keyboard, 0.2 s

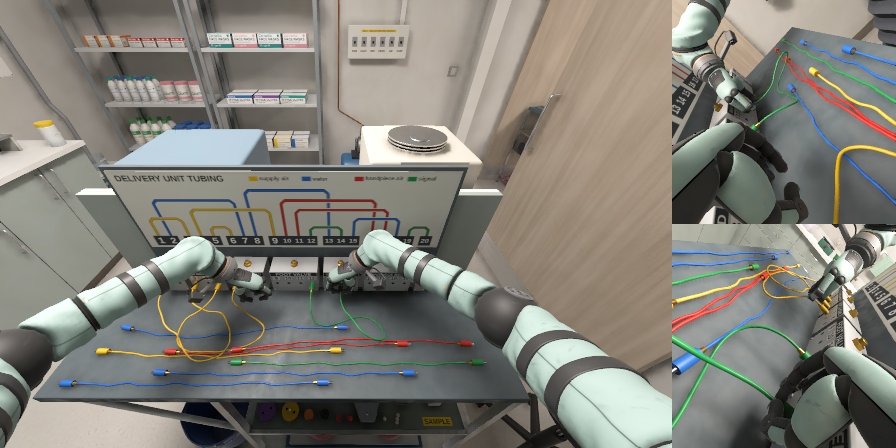R 10 601 430, 0 100 1, -100 0 4, 0, tips 18 30 90, 17 42 92, 5 37 53. L -212 578 387, 0 100 0, -99 0 -14, 6, tips 15 -26 91, 15 -53 92, 5 -36 62. Base. Head 0 38. Camera 642, 0 63 78, 100 0 0

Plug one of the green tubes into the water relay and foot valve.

R> a2 f4 s9 k1 q1 L> f1 w1
